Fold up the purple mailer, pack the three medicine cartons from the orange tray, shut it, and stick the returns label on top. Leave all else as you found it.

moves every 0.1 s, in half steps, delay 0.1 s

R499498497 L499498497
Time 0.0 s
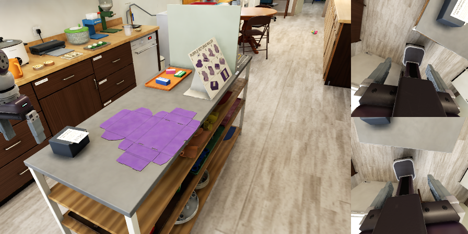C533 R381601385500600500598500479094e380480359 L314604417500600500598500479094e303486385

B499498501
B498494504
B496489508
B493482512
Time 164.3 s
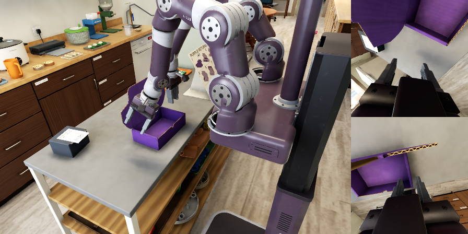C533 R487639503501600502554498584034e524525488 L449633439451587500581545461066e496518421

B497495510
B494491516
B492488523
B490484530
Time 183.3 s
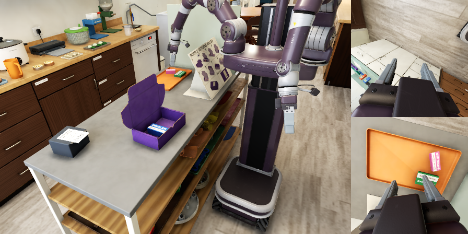C533 R487641646482598499508503600068e526533606 L595633420500587451538545581066e613519467

R502542607507496514500
R499532586505496513500
R500520560505498509500
R501508531
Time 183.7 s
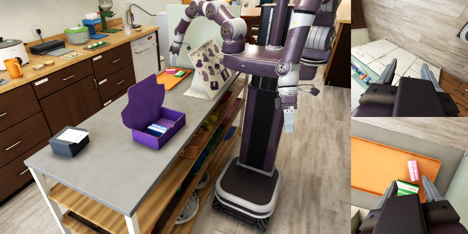C533 R487649667474597500505501600068e529550618 L595633421500587451538545581066e613519467

R500502509503500504500
R500498500
hold
hold
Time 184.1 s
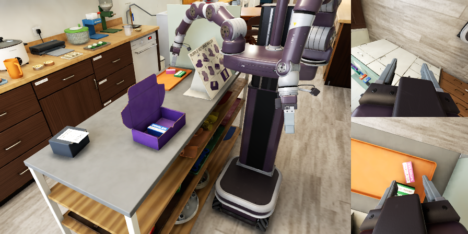C533 R487650669472596501505500600068e530554620 L595633420500587451538545581066e613519467

hold
R499498497
R499498497
R499498497
hold
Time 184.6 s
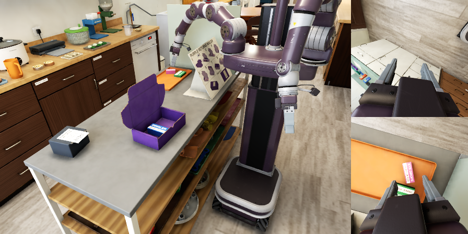C533 R486650669472596501505500600068e530554620 L595633421500587451538545581066e613519467

hold
hold
R490516498500500500480
R479536499
R479550499500498500500
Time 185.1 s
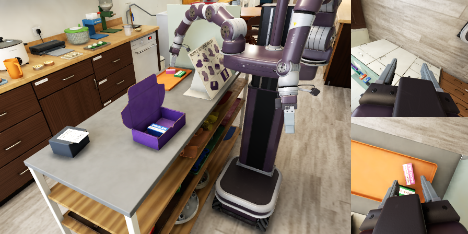C533 R485652669472596501505500600048e530556620 L595633420500587451538545581066e613519467

R483554499
R489548499
R495540497
R499522497
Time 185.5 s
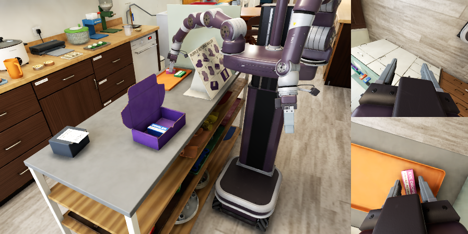C533 R481663669472596501504501600048e527568620 L595633421500587451538545581066e613519467

R501506498
R501498498
R501498498500500500475
hold
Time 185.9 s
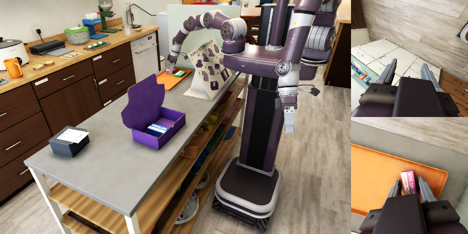C533 R481665669472596501504500600048e527571620 L595633420500587451538545581066e613519467

hold
hold
hold
R501496498500500500492
hold
hold
R503498499
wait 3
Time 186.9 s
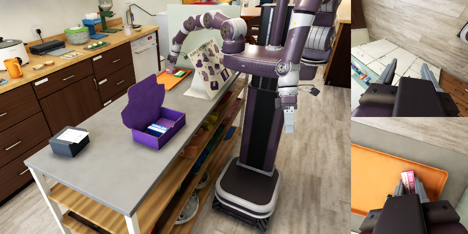C533 R481665669472596501504500600028e527571620 L595633421500587451538545581066e613519467

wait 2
R504466497
R502434490501502498500
R498424457499504493500
R493434417497506488500
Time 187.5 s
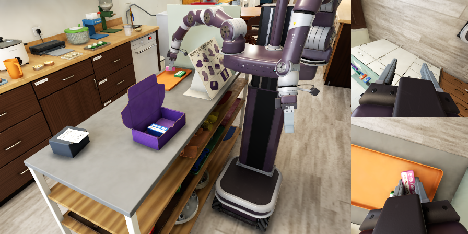C533 R481657668473596502505500600028e527564620 L595633421501587451538545581066e613519467

R493440395498508486500
R494446387498508486500
R497450386496506485500
R499450385495506487500
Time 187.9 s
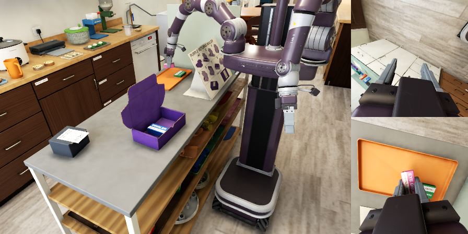C533 R479645646482598502511499599028e522542609 L595633420501587451538545581066e613519467

R504452385497508488500
R508454384496508489500
R511456383496506489500
R514460383496506489500e496442434 Le502500501
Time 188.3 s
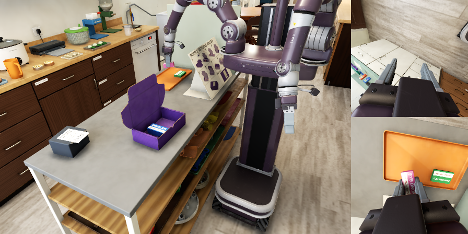C533 R480636622490599502516500599028e520527594 L595633420501587451538545581066e613519467

R516462383497508492500
R518464382499508493500
R523470382498508495500
R525472381498508495500
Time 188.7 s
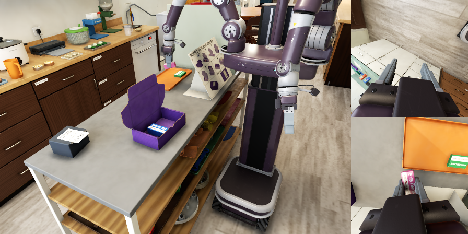C533 R483628597496600503522498598028e520515579 L595633420501587451538545581066e613519468

R527476382497508496500
R528480380499508497500
R528486380500508500500
R528492380499508502500
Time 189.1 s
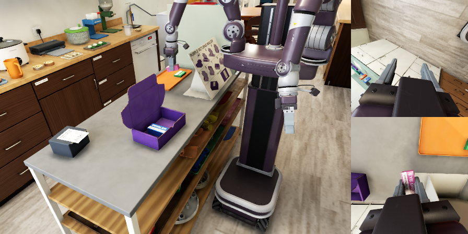C533 R488624572497600504528497596028e524508564 L595633420501587451538545581066e613519468

R528498380501508503500
R526504380500508504500
R520510379499508506500
R515514381499508506500
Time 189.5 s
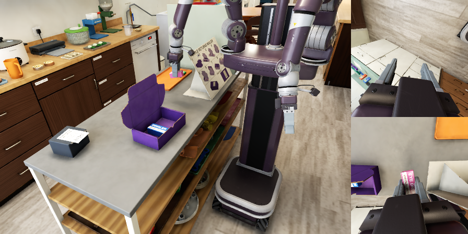C533 R492624546495600506534496594028e528506549 L595633420501587451538545581066e613519468

R507520382501508507500
R499524380500506509500
R490528382500506509500
R482530385502508510500
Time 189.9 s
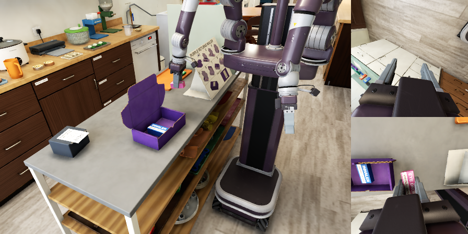C533 R493629521489599509539496592028e528511534 L595633420501587451538545581066e613519468

R472532387502508510500
R462534389499508511500
R450532395499508511500
R444532398500508509500
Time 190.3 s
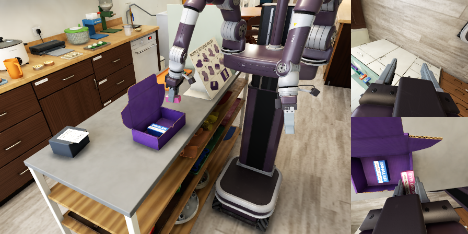C533 R485636497484598512545496589028e525521518 L595633420500587451538545581066e613519468

R436530401500506509500
R430530405499506511500
R427528412498508508500
R427524421498508508500
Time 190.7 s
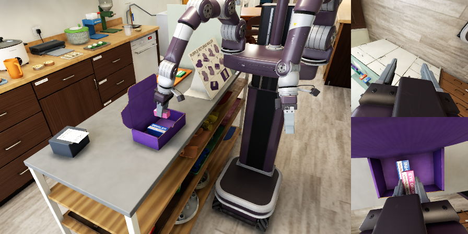C533 R471643477479597515550497587028e519537505 L595633420500587451538545581066e613519468

R441518439
R460512459497502505500
R479504479
hold
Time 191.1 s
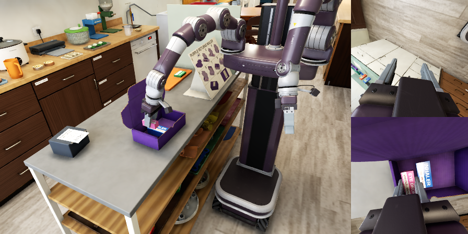C533 R460647465477596515553499585028e514554499 L595633420500587451538545581066e613519468

hold
hold
hold
hold
hold
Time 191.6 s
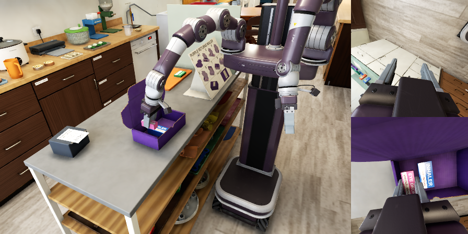C533 R459647465477596515553500585028e514555498 L595633420501587451538545581066e613519468

R503498504
hold
hold
hold
R506526501500502500500
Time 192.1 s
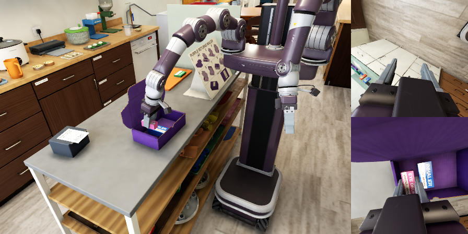C533 R459647465477596515553500585028e514555498 L595633420501587451538545581066e613519468

R509556500
R508574502
R504572502
R503556504
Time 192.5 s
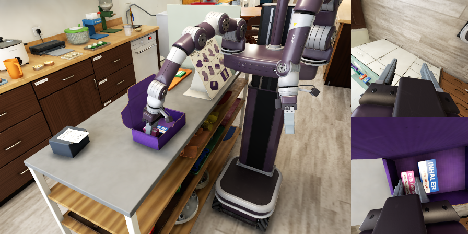C533 R460659465477596515554499584028e514563497 L595633420500587451538545581066e613519468

R502534501499500502510
R502514501499502502509
hold
hold
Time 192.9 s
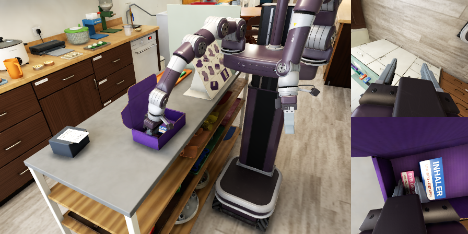C533 R460665465477596515555500584028e513571497 L595633420500587451538545581066e613519468

hold
hold
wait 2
R504462502
R504424502500500500540
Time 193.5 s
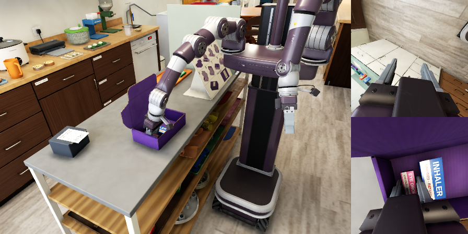C533 R460665465477596515555500584037e513571497 L595633420501587451538545581066e613519468

R507398508497500501540
R519390520496502500540
R536396541494504499518
R551410564494506499500
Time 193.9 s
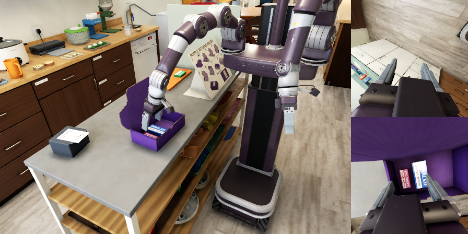C533 R463644467476596512555503584094e515552499 L595633420501587451538545581066e613519468

R560418579496506500500
R559422586496506500500
R557428589496506500500
R553434594496508498500
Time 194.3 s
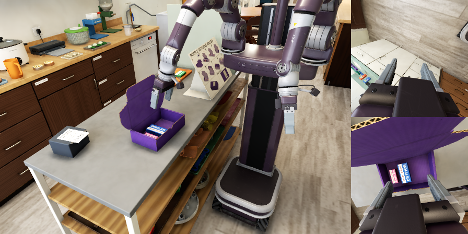C533 R474628484475596508558508581094e524526511 L595633420501587451538545581066e613519468

R548438598497508496500
R543440600495510496500
R538446607495512496500
R534454611496512494500
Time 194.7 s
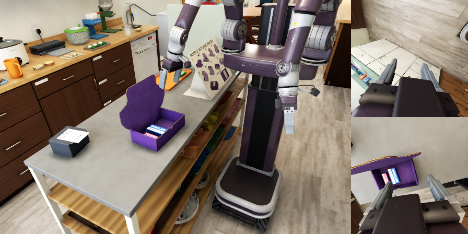C533 R484615505476597505563512577094e534510527 L595633420501587451538545581066e613519468

R526462617496514494500
R518470620499516493500
R511480622499520493500
R503490623497522492500
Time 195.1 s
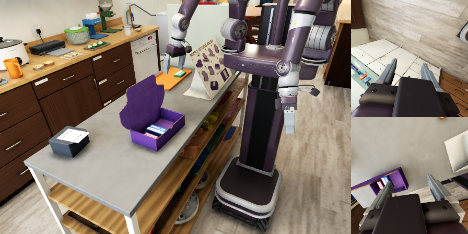C533 R489608529481598504571511570094e543501542 L595633420500587451538545581066e613519468

R499502623498524490500
R494512624500528491500
R491520622500530491500
R489528621500530491500
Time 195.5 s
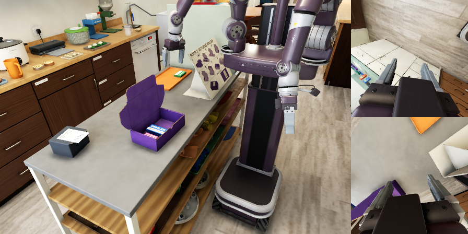C533 R488610555488599503583509555094e541500552 L595633420500587451538545581066e613519468

R489534621501532494500
R491538617501536494500
R496542615502536496500
R501544615502538496500
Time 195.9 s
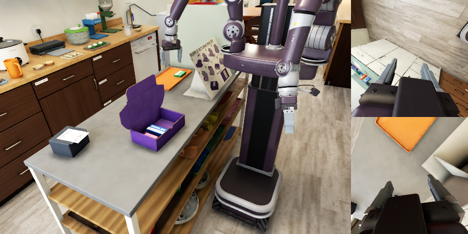C533 R485617580495600503594504533094e532506563 L595633420500587451538545581066e613519468

R505546615501538498500
R509546615501538498500
R517546614501538498500
R519544613500538500500
